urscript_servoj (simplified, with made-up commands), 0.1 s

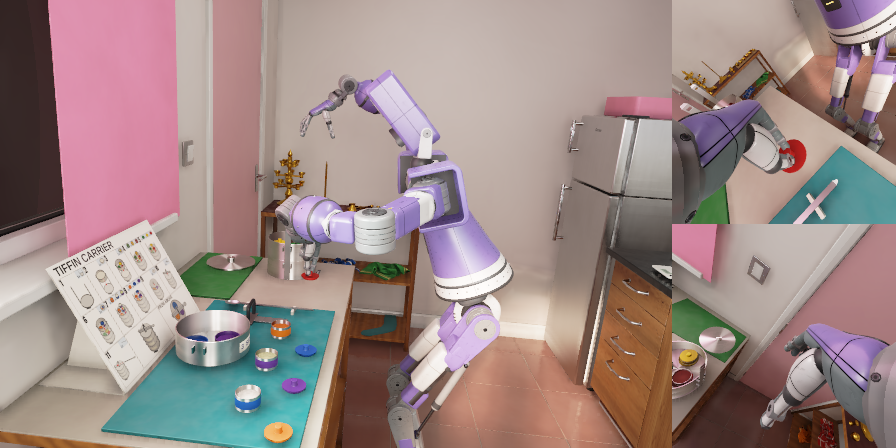R joints 19 124 32 89 115 -76 17, 464 -370 480, 0 0 -100, 100 0 0, 96, tips 15 -12 123, 21 106 124, 4 106 125, -13 107 122. L joints 98 67 -79 111 117 -73 -68, 390 194 125, 0 0 -100, 28 96 0, 2, tips 15 -33 124, 16 -57 126, 7 -45 63, -11 -43 56. Torso joints 444. Base. Camera 197 1581 623, 9 -97 -24, -99 -10 6
right: servoj([0.3323, 2.1618, 0.5667, 1.5558, 2.0097, -1.3313, 0.2985])
right: rq_move(0)
right: set_thumb([0.015, -0.012, 0.123])
right: set_index([0.021, 0.106, 0.124])
right: set_middle([0.004, 0.106, 0.125])
right: set_ring([-0.013, 0.107, 0.122])
left: servoj([1.7176, 1.1656, -1.3818, 1.9382, 2.0338, -1.2701, -1.1889])
left: rq_move(249)
left: set_thumb([0.015, -0.033, 0.124])
left: set_index([0.016, -0.057, 0.126])
left: set_middle([0.007, -0.045, 0.063])
left: set_ring([-0.011, -0.043, 0.056])
set_torso([0.444])
set_base([0.000, 0.000, 0.0000])

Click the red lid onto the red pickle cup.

right: servoj([0.3327, 2.1608, 0.5666, 1.5557, 2.0098, -1.3312, 0.2983])
left: servoj([1.7467, 1.0842, -1.3658, 2.0039, 1.9553, -1.1723, -0.9175])
left: rq_move(255)
left: set_thumb([0.016, -0.046, 0.120])
left: set_index([0.018, -0.044, 0.121])
